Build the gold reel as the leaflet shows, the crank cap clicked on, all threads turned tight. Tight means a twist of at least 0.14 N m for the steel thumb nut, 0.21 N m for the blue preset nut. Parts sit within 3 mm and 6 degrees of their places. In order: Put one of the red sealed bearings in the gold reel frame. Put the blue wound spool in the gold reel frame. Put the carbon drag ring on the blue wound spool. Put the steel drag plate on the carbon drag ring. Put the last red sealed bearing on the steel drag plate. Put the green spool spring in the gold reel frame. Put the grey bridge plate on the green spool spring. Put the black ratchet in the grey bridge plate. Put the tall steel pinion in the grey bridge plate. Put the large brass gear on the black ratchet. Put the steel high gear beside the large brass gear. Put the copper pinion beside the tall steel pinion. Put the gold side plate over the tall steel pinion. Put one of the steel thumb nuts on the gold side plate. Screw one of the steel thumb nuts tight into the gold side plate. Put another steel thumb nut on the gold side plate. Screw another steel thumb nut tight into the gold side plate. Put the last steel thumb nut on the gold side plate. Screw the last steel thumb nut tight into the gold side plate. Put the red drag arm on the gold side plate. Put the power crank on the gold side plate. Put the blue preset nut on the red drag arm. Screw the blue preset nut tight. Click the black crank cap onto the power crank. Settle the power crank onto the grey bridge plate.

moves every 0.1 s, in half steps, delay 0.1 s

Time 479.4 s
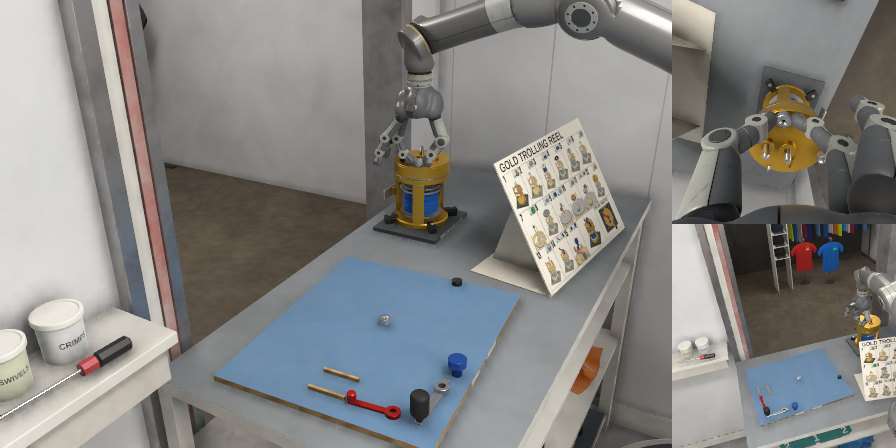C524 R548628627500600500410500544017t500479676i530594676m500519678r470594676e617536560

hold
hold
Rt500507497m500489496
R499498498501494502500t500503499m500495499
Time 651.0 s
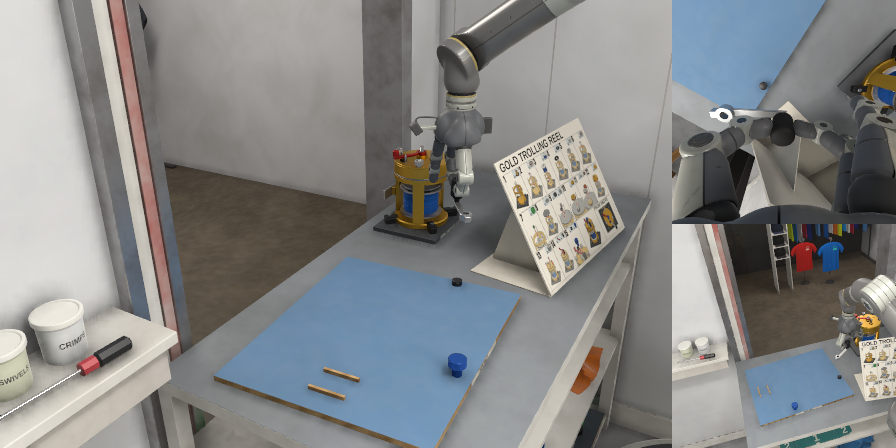C524 R562626574498600500501500600022t500475658i530595677m500520660r470595676e625510514

R527478591500554500500
R528478593502554499500
R527476591503554501500
R526478590501554502500
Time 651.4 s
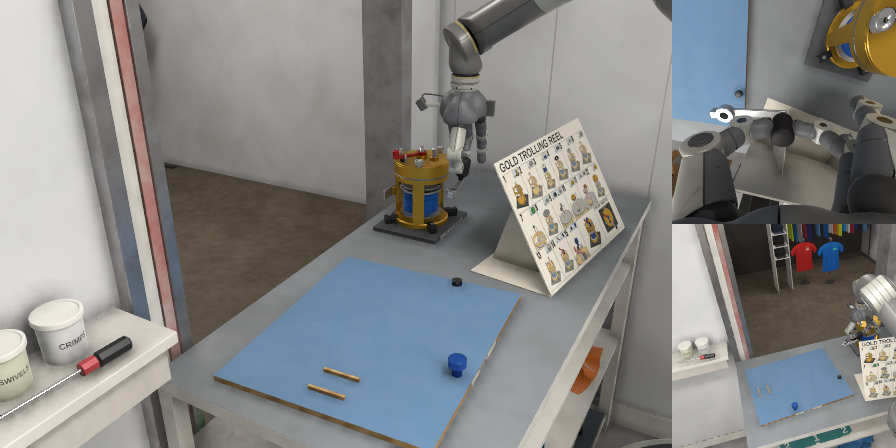C524 R567622594499600500542500591022t500475658i530595677m500520660r470595676e621514520

R527478591500554500500
R528478593500556500500
R527478591500556500500
R527478589503554501500
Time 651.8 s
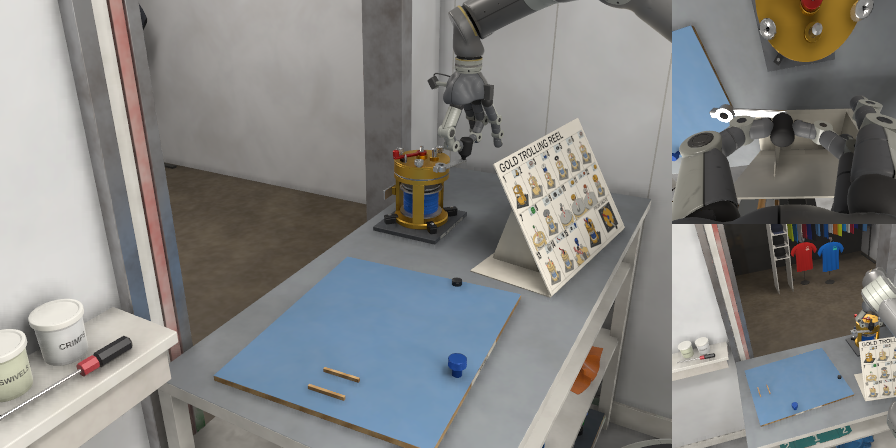C524 R573617614499600501576500565022t500475658i530595677m500520660r470595676e618519530

R526480587503550501500e486534550
R524480579501548502500e488536554
R519486568500540500500
R516492551500530500500
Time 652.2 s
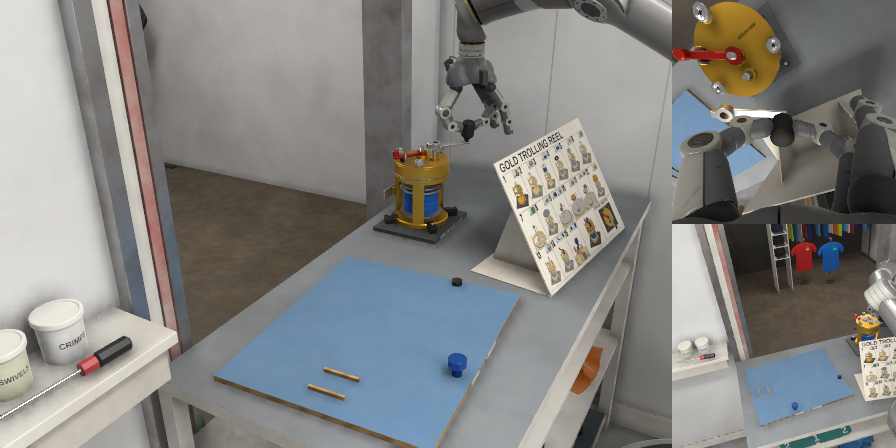C524 R578612633499600502595500530022t500475658i530595677m500520660r470595676e615526542

R509502530501518502500
R503510510
R501510502502502499500
R500506500
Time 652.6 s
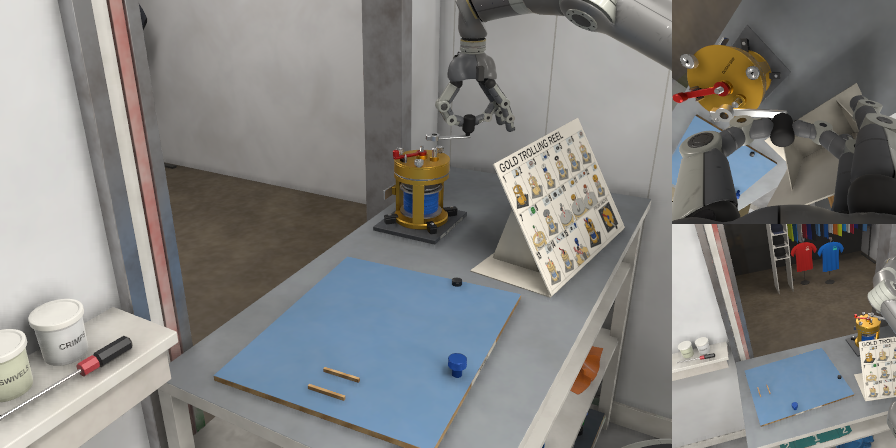C524 R580613641499600502599500515022t500475658i530595677m500520660r470595676e614530548

R500506500
R500506500
R500504500
R500504500
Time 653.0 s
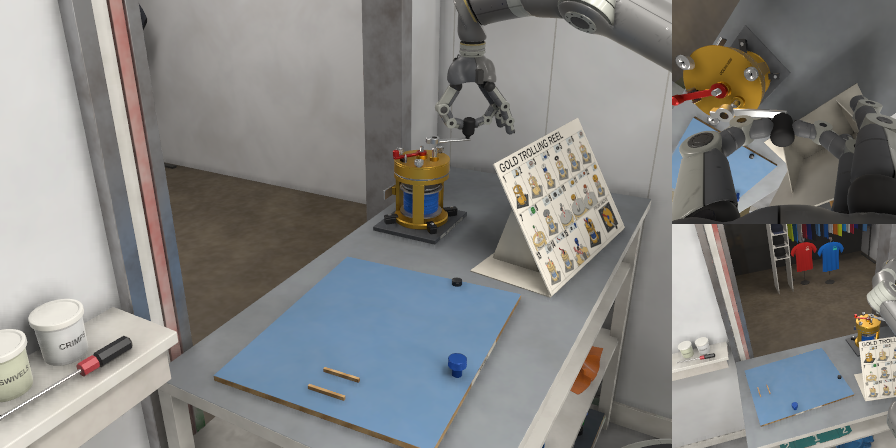C524 R580614641500600502599500515022t500475658i530595677m500520660r470595676e614531548

hold
hold
hold
R502498499498500501500
R503498501494500501500
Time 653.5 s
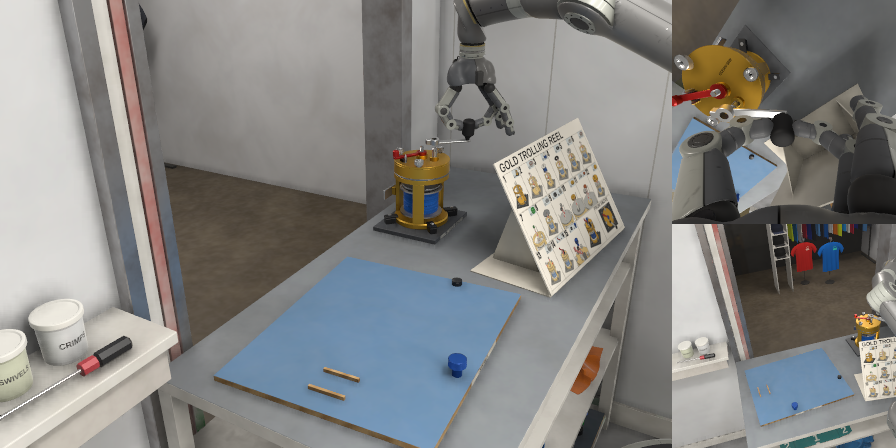C524 R580615641500600503599500515022t500475658i530595677m500520660r470595676e614531548

R502498503493500500500
R502500503492500498500
R501500502492500498500
R501500502492500498500
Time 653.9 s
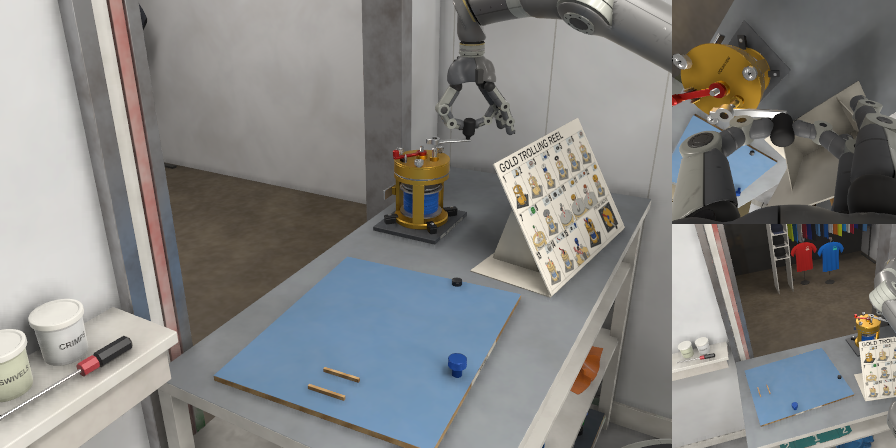C524 R580615641501600498599500515022t500475658i530595677m500520660r470595676e615532551

R502502503493500500500
R501506502494500501500
R500510500
R500516500
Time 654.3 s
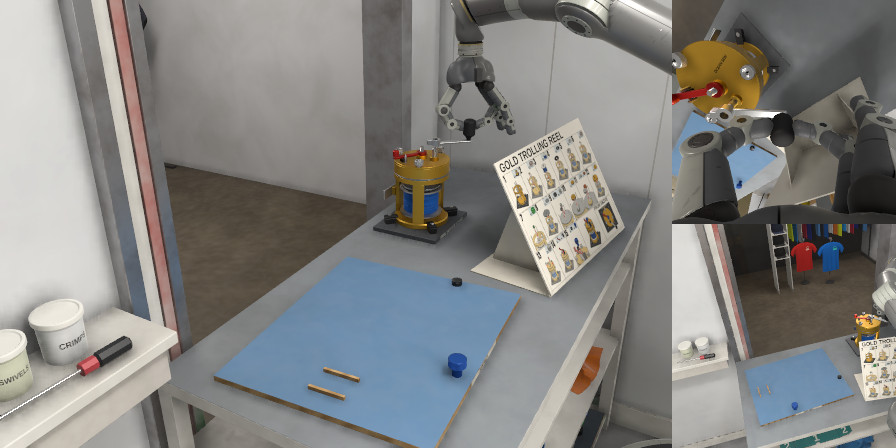C524 R581616642501600492599500515022t500475658i530595677m500520660r470595676e615534556

R499522498
R499524498
R500522500
R500518500
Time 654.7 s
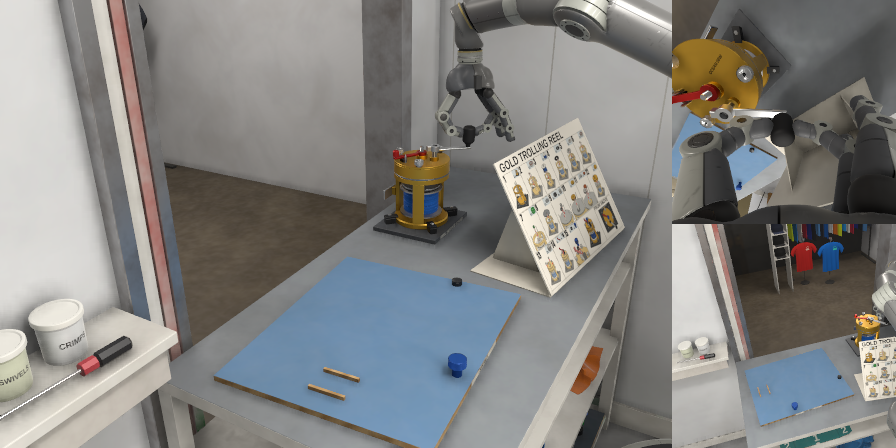C524 R580620642501600492599500515022t500475658i530595677m500520660r470595676e615536556

R500510500
hold
hold
hold
hold
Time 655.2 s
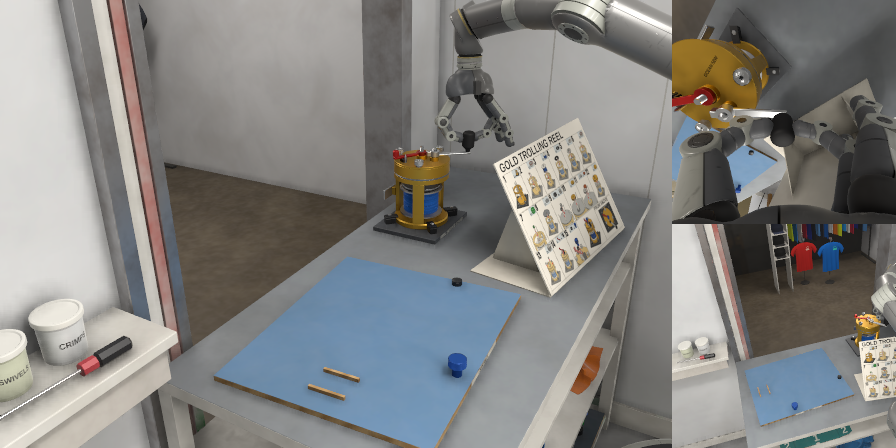C524 R580623642501600492599500515022t500475658i530595677m500520660r470595676e614537556

Rt500506498m500490496
Rt500501500m500499500
Rt500499500m500501500
R500500500t500497500m500503500
Rt500496499m500503499
Rt500496500i500507496m500505500r500507497
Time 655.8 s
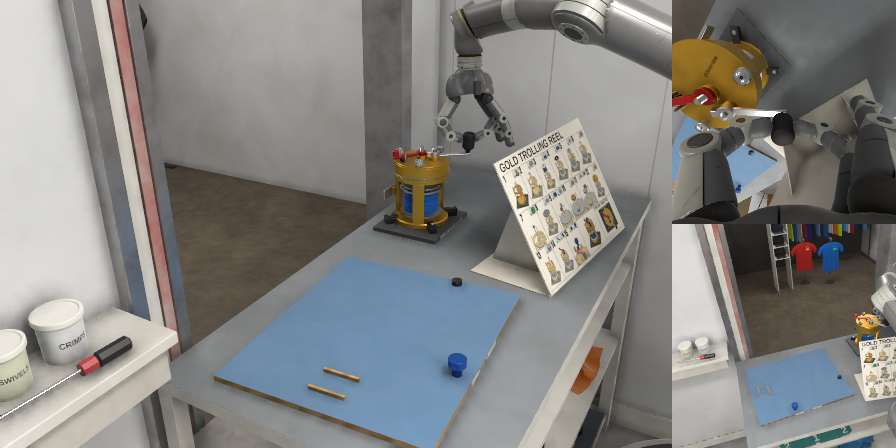C524 R580623642501600492599500515025t500473658i530595677m500522660r470595676e614537556

Rt500498500i500516491r500518490
Ri500521487m500503500r500520489
Ri500517488r500519488
Ri500514490r500512491
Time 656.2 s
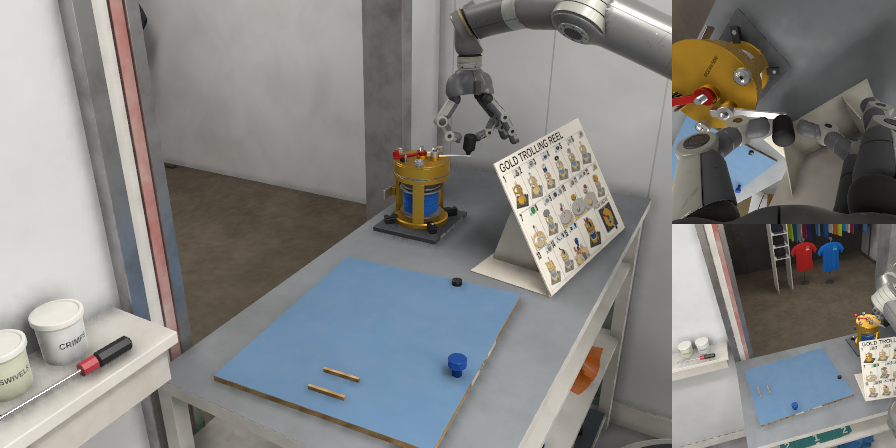C524 R580623642501600492599500515033t500470658i530609669m500526660r470610668e614537556

R500496500i500509493r500507494
R500486500r500504496
R500472500i500502498r500503497
R500456500
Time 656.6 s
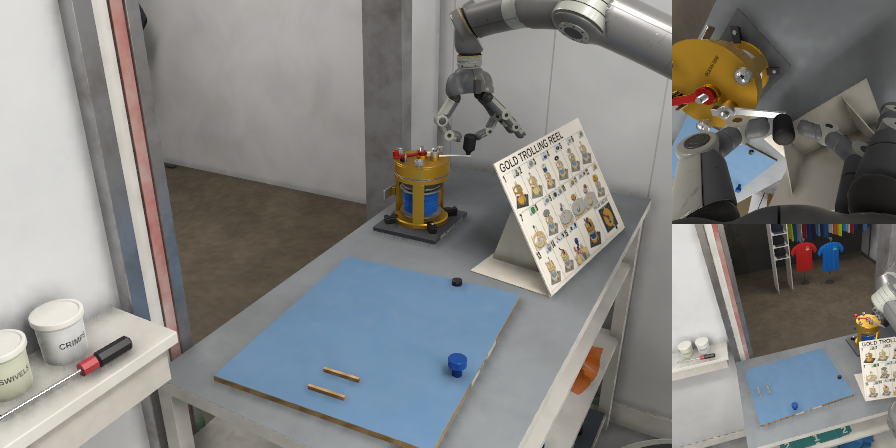C524 R580621642501600492599500515034t500470658i530623658m500527660r470623659e614536556

R500452500i500501499
R501462502
R502478499499500498500
R500490500
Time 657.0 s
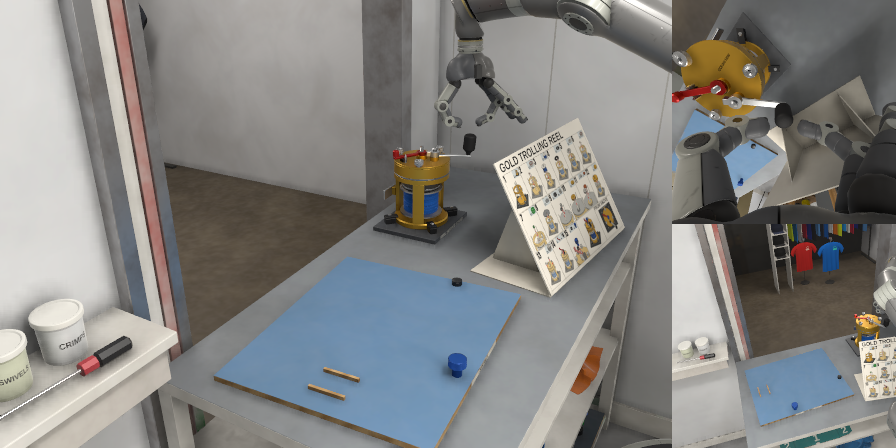C524 R580612642501600492599500515034t500470658i530624657m500527660r470624657e616533556

hold
hold
hold
Rt500494506m500507506
Rt500479516m500525516
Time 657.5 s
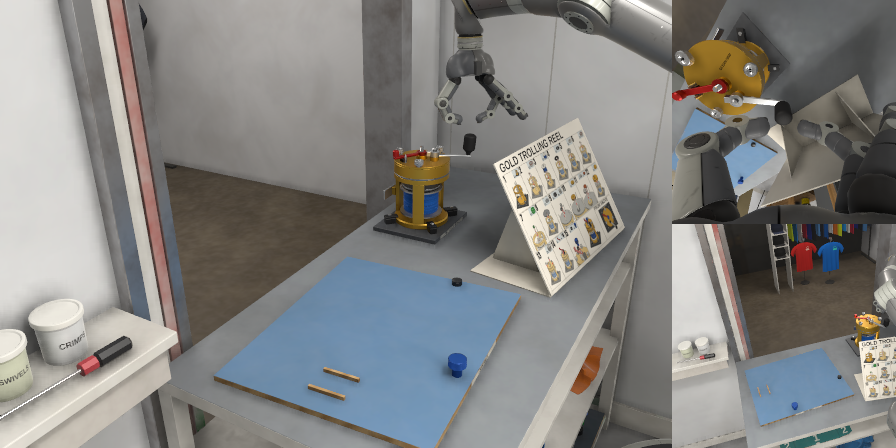C524 R580611642502600492599499515034t500470658i530625657m500527660r470624657e617533556

Rt500456520m500547519
Rt500447512m500551511
Rt500459502m500532502
Rt500478497m500517498
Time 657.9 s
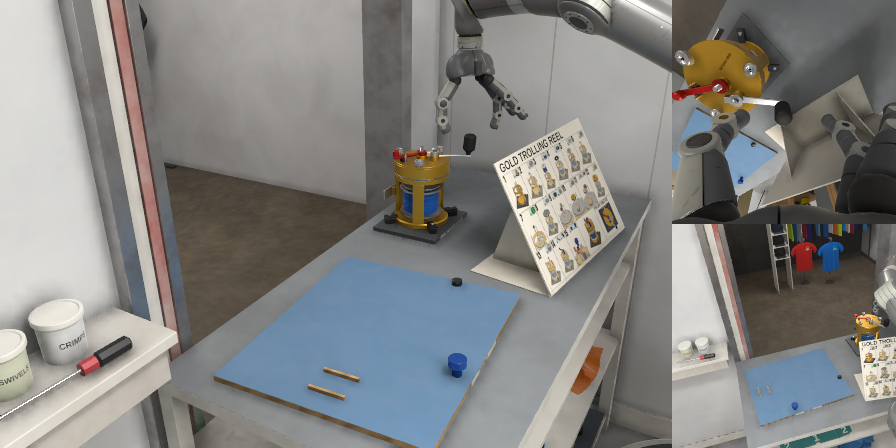C524 R580611642502600492599499515119t500430679i530625657m500573681r470624657e617533556

Rt500491497m500507498
hold
R500498500t500501499m500498499
R500488500t500510500m500489500
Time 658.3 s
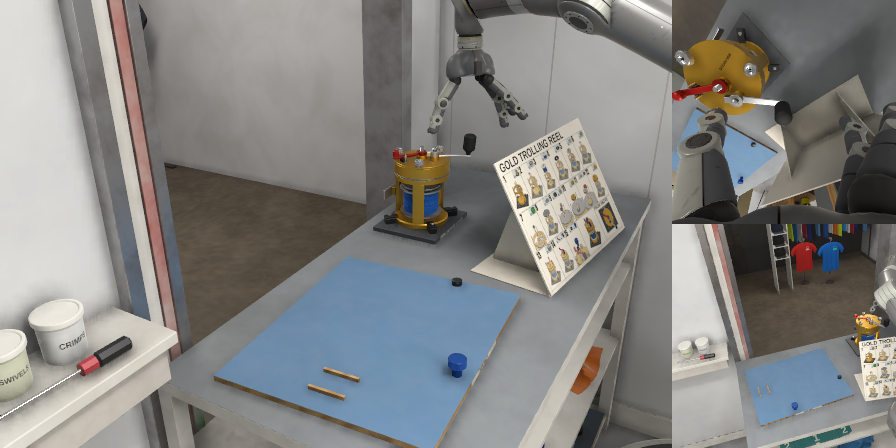C524 R580611642502600492599499515152t500409676i530625657m500590678r470624657e617533556

R500476496500498500500t500512500m500488500
R491464477500484500500t500511500m500489500
R479460454500468500500t500508500m500489500
R466480425503446501500t500507500m500489500
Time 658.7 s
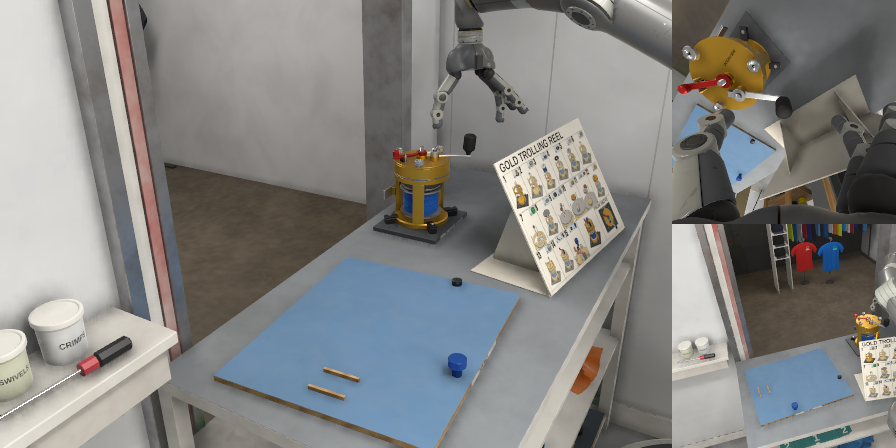C524 R580607640502600492598500520133t500420676i530625657m500577678r470624657e618530555

R459510404503428501500t500506500m500489500e494464420
R454524392502422499500t500506499m500489500
R453526391500420500500t500507499m500489500
R456526391500420500500t500508499m500489500
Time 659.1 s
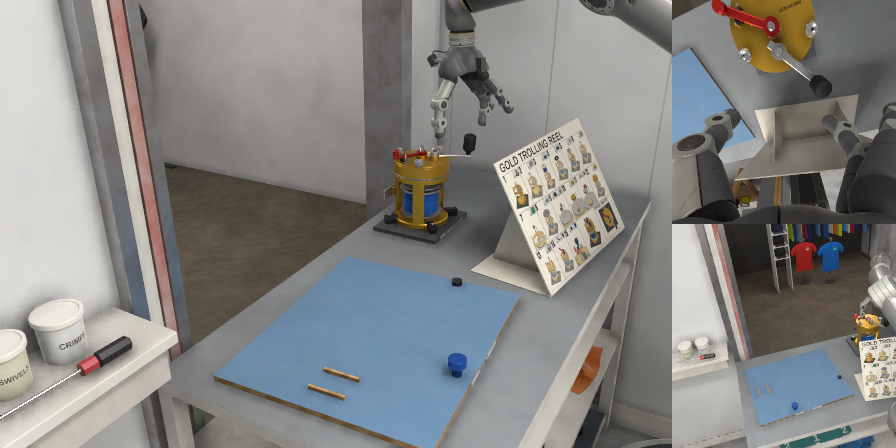C524 R571607620505600495577499564111t500428677i530625657m500563678r470624657e618522539

R457526393501422502500t500509500m500488500
R456526391501422502500t500509500m500488500
R458526390500422500500t500509500m500488500
R462528390500422500500t500509500m500488500
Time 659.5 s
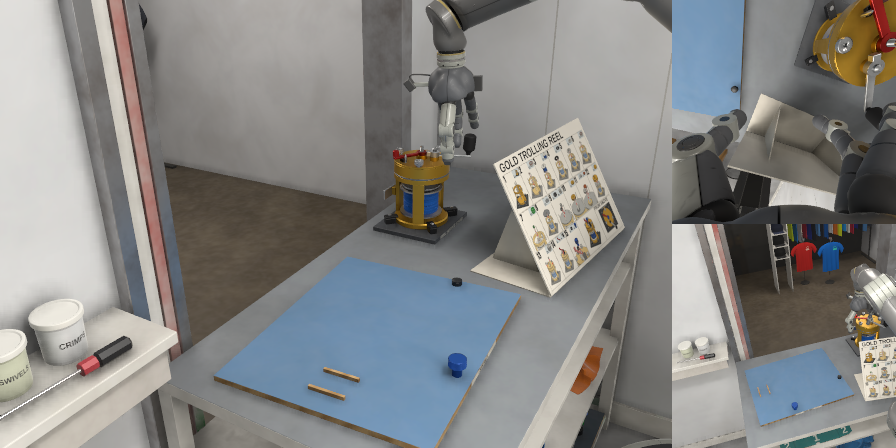C524 R562612596505600499525499597088t500437676i530625657m500549678r470624657e621514526

R467532390498422501500t500509500m500488500e513482455
R471532389498422501500t500509500m500495500e513484460
R472534391499422503500t500511500m500494500e514486466
R476536391499424503500t500512500
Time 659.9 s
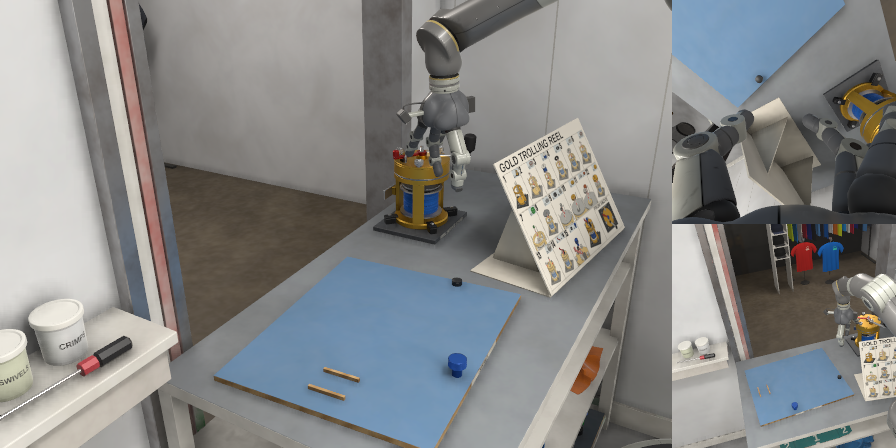C524 R555619571504600502465500594065t500447676i530624657m500536678r470624657e624510516

R480536389498426501500t500512500
R482538387498426501500t500512500
R484538391498424501500t500506499i500498501m500490498r500499502
R488540391497426499500t500502500i500501500m500499500r500501500
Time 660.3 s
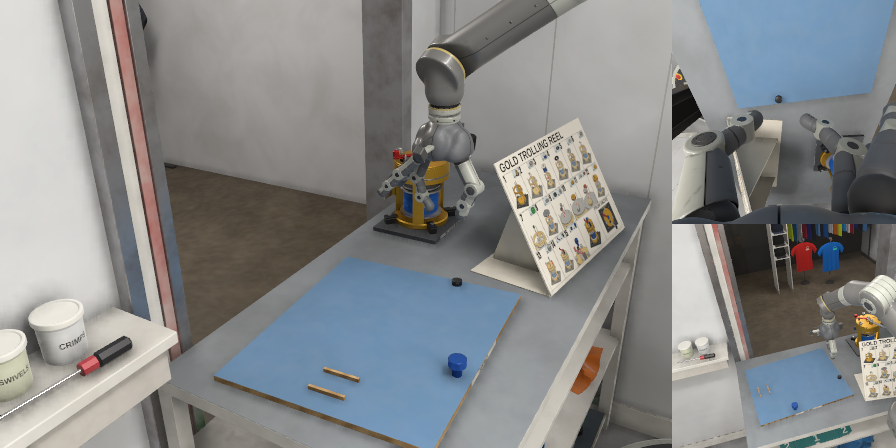C524 R550628547502600503419499558048t500460676i530625657m500532678r470624657e627508510

R490542390497428499500t500506499i500500501m500494498r500499501
R493544390497428502500t500503500i500501499m500504501r500499500
R495542391497428502500r500501499
R497542390497428499500i500501499r500503497e491516473
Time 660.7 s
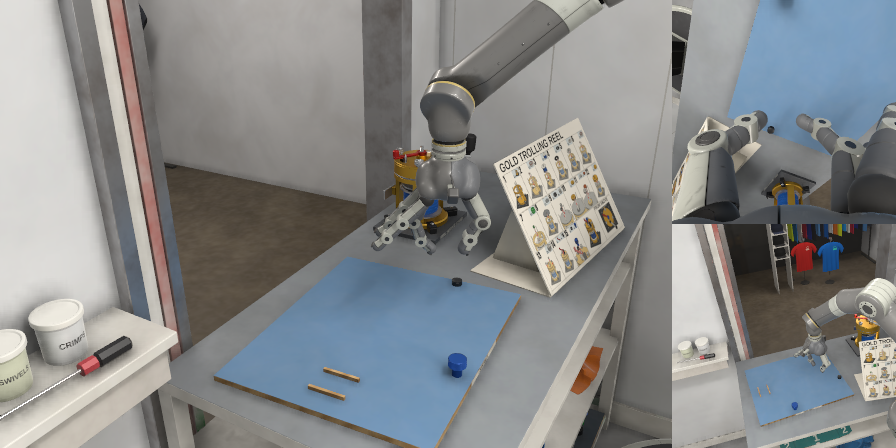C524 R548637522500600502400500504038t500466676i530625657m500527677r470621660e627509505

R494542389497428499500i500505496m500502500r500503497
R494544389498428501500i500505496r500504496
R495542394498428501500i500502498r500503497
R499540405499436498500r500503497
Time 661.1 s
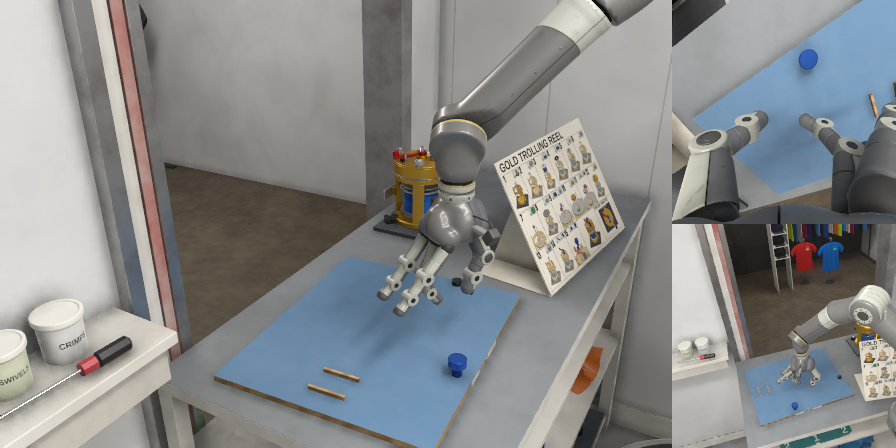C524 R548647497499600501413500450042t500466676i530625657m500531678r470620661e624514500

R496534419499448498500i500501499
R497528448498466501500r500503497
R500524477498484501500r500503497
R501514495r500503497
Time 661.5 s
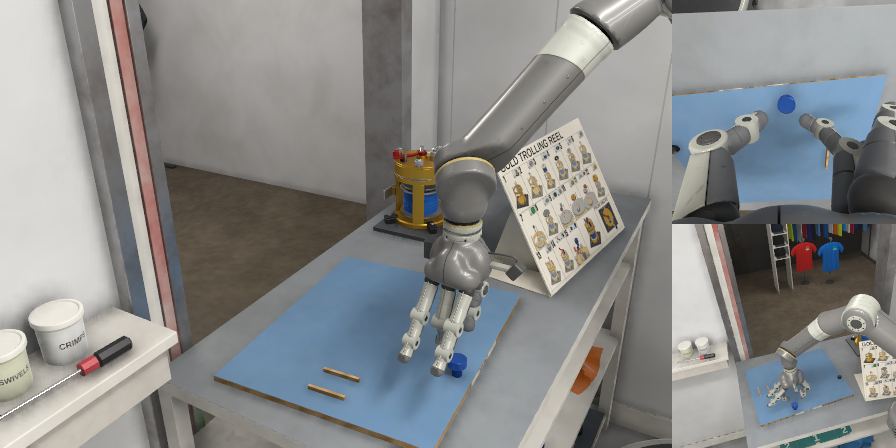C524 R547655480500600501440501420042t500466676i530623659m500532678r470619662e620520495

Rr500503497
hold
hold
hold
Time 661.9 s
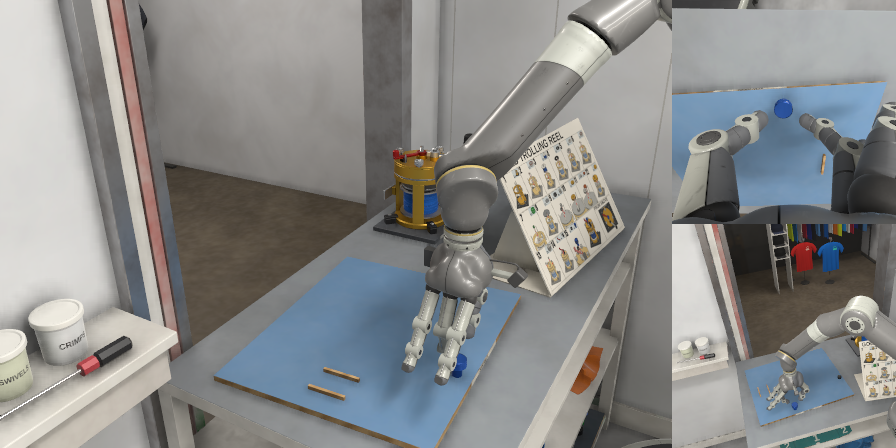C524 R547656479500600500442500419042t500466676i530623658m500532678r470616664e619521495

hold
hold
R499510503
R499524503
R498536501
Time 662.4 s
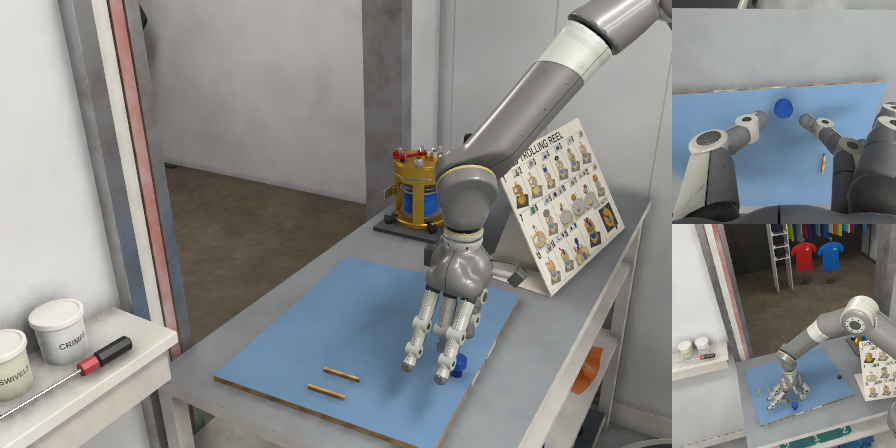C524 R547657479500600500441500419042t500466676i530623658m500532678r470616665e619522495

R500540500
R500534500
R500522500
R503510501
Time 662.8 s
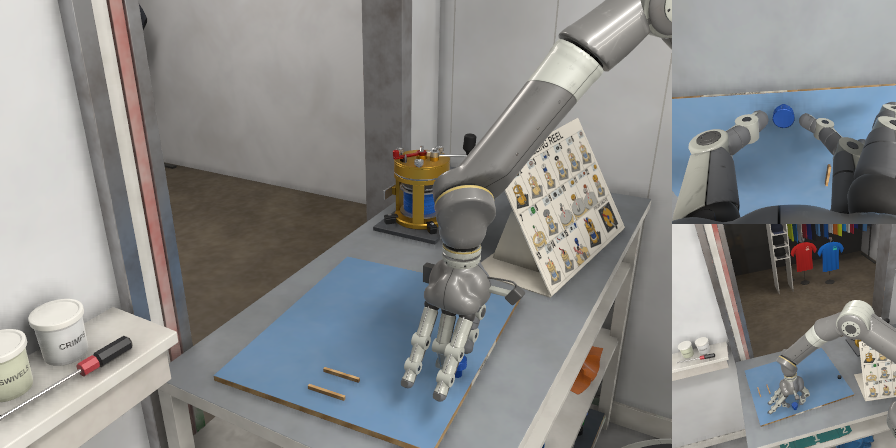C524 R547665479500600500441500419042t500466676i530623658m500532678r470616665e615526495

hold
R500500500
hold
Rt500504500m500496500r500509492
Rm500495500
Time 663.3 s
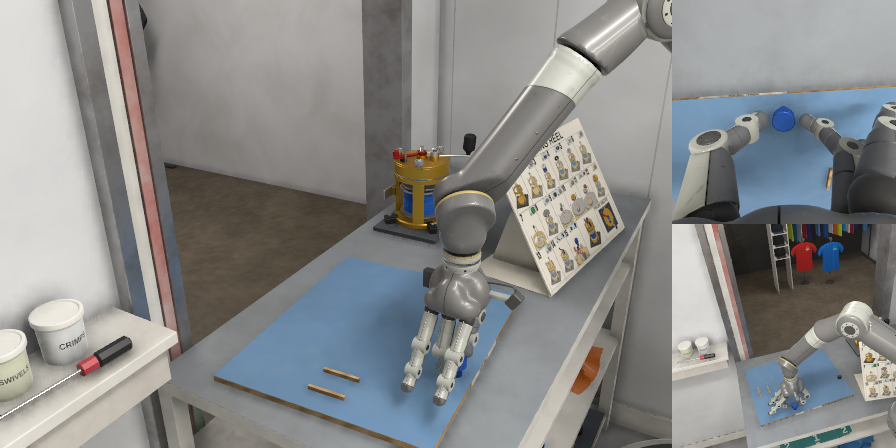C524 R547667479500600500441500419042t500466676i530623658m500532678r470616665e615527495

Rt500505500m500495500
Rt500504500m500495500
Rt500504500m500495500
Rt500504500m500495500
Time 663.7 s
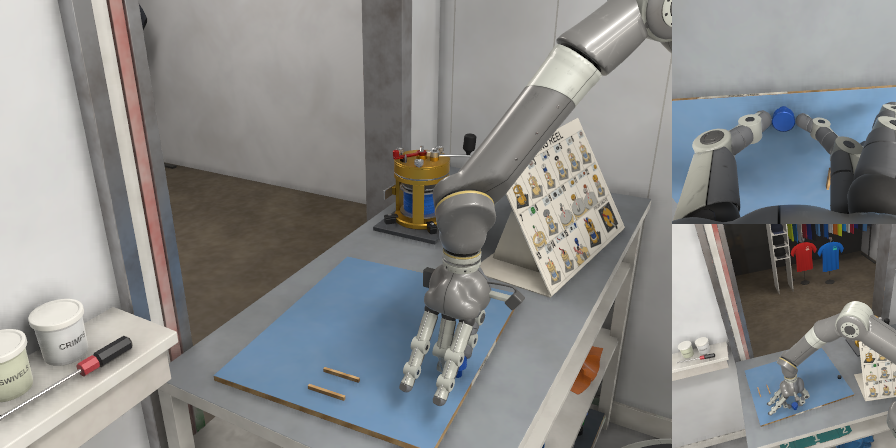C524 R547667479500600500441500419032t500471676i530623658m500526678r470620661e615527495

Rt500501500m500495500
Rt500504499i500500499m500493498r500504497
Rt500509497i500497503m500486494r500499500
Rt500513496i500493505m500480492r500495504
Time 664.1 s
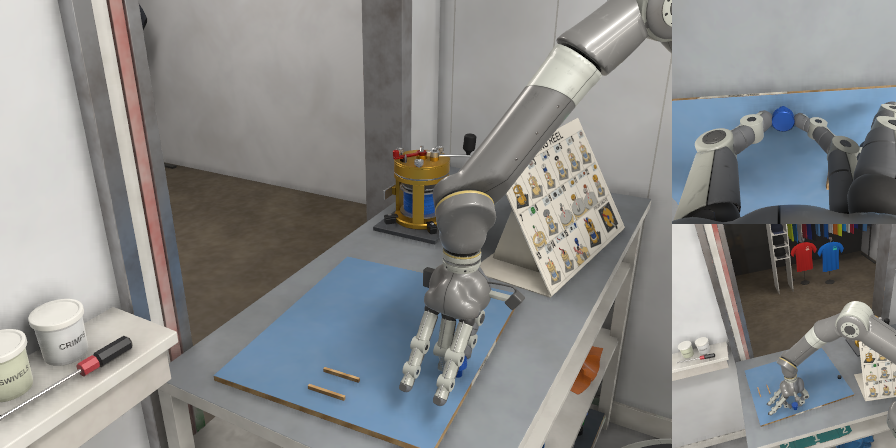C524 R547666479500600500441500419026t500473676i530621660m500523678r470622660e615527495

Ri500492506r500492506
R500494500t500514496i500492506r500492506
R500486500i500492505m500481493r500492506
R501476502i500492505r500492505
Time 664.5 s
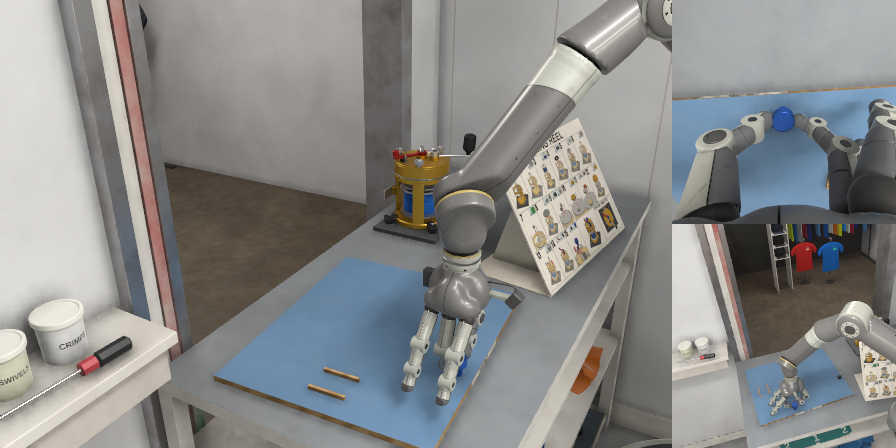C524 R547666479500600500441500419025t500474676i530612667m500522678r470613666e615527495

R501472502i500492505r500492505
R500472500i500492505r500493504
R500478500i500493504r500493504
R500486500
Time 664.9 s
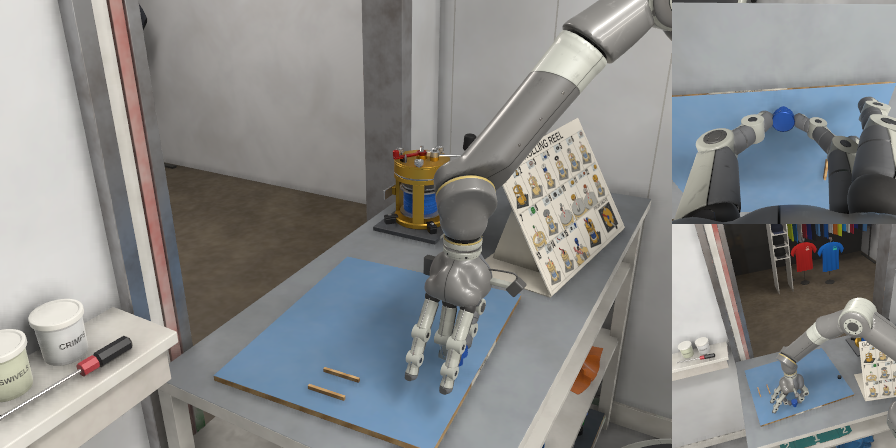C524 R547660479500600500441500419024t500474676i530602673m500522678r470604672e617524495

Rr500495502
Ri500498501
Ri500498501r500497501
R501498502r500497501
R503494512
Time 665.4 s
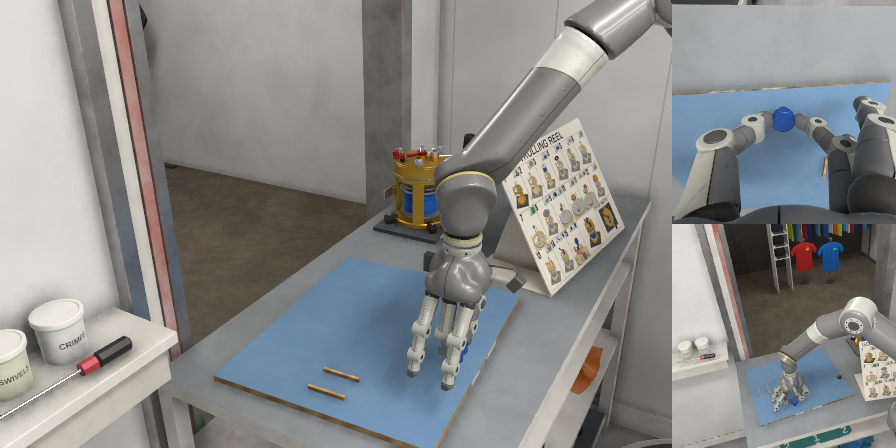C524 R547659479500600500441500419024t500474676i530598675m500522678r470597675e618523495

R504490526e507488508
R509480550500498500500
R515470572
R519462594500498500500
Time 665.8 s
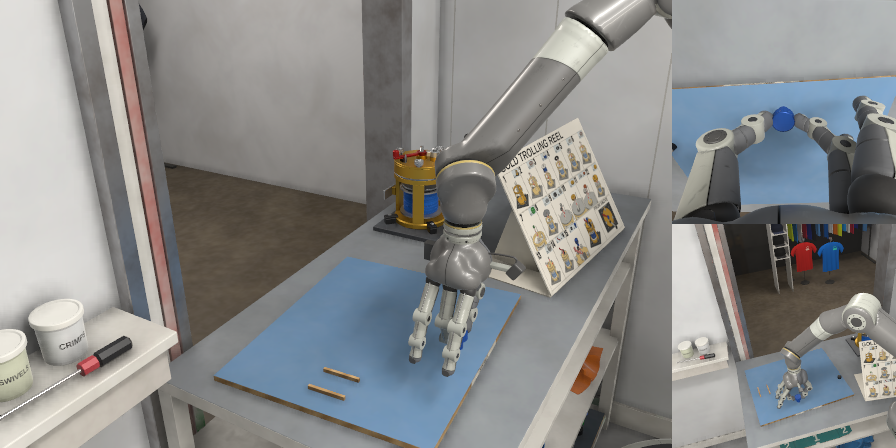C524 R549656487500600500442500418024t500474676i530598675m500522678r470595676e619520498

R521456606500496500500
R522456610500496500500
R522456610500496500500
R520456611
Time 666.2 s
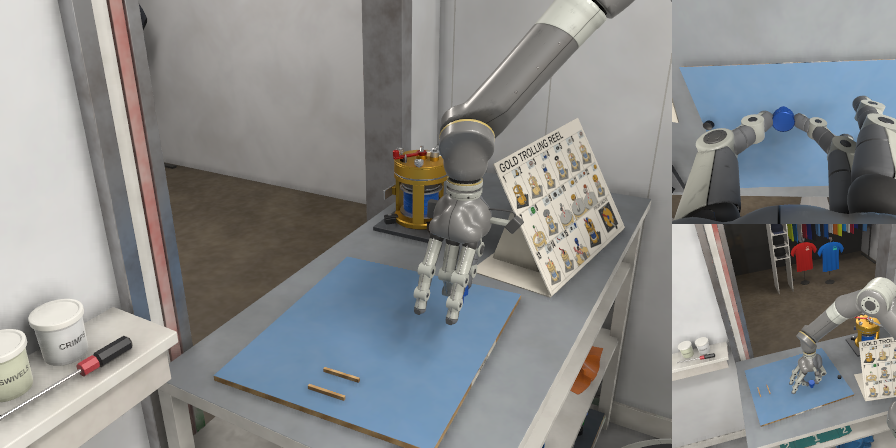C524 R553647511499600500444499417024t500474676i530598675m500522678r470595676e624511511

R517456611501498497500e527474545
R517458611501496497500e523480542
R514460613502496499500
R513462616500496500500
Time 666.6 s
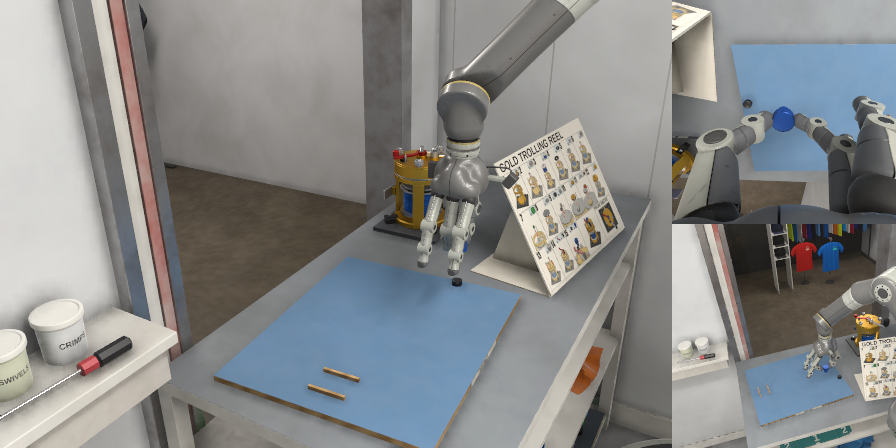C524 R556637535500600500447500415024t500474676i530598675m500522678r470595676e630505522

R510464615
R508464614502498499500
R506464615502496499500
R504468616
